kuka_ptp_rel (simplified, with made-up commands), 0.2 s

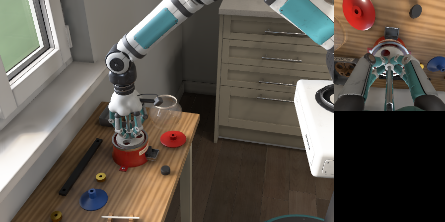R joints 2 43 89 0 47 -36, 655 -18 95, 0 0 -100, 83 56 0, 22, tips 0 -19 145, 17 -6 146, 11 15 146, -11 16 146, -17 -5 145. Torso joints 654. Base. Camera 384 862 801, 14 -81 -57, -99 -14 -4

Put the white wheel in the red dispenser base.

GRIP(40.3)
SET_thumb({thumb_x 0.0, thumb_y -5.1, thumb_z 0.4})
SET_index({index_x 4.7, index_y -1.1, index_z 0.2})
SET_middle({middle_x 3.1, middle_y 3.8, middle_z 0.2})
SET_ring({ring_x -2.3, ring_y 3.2, ring_z 0.2})
SET_little({little_x -6.0, little_y -2.4, little_z 0.9})
